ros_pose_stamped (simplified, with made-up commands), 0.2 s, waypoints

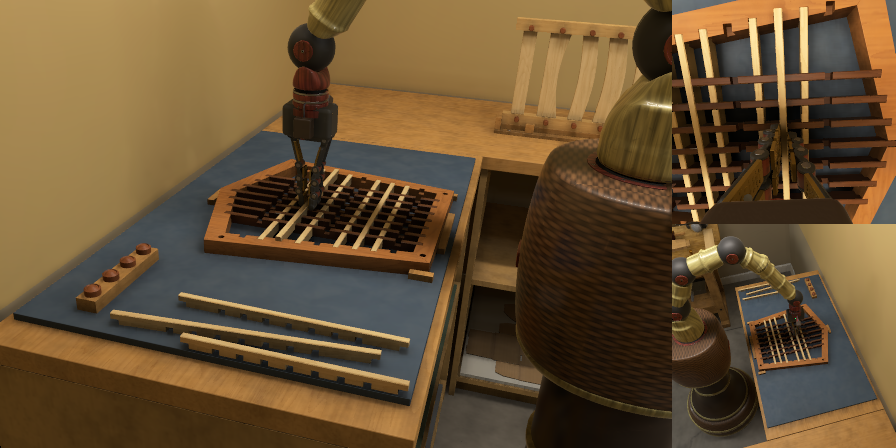R 599 -5 57, -1 -1 -100, 100 6 -1, 9. Base. Camera 181 1062 537, 29 -86 -42, -94 -34 4
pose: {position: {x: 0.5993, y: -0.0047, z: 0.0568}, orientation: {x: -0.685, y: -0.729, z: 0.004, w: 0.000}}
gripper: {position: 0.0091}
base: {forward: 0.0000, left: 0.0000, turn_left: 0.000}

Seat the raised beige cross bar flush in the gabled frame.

pose: {position: {x: 0.5995, y: -0.0046, z: 0.0567}, orientation: {x: -0.684, y: -0.729, z: 0.004, w: 0.002}}
gripper: {position: 0.0192}
base: {forward: -0.0001, left: 0.0004, turn_left: 0.000}
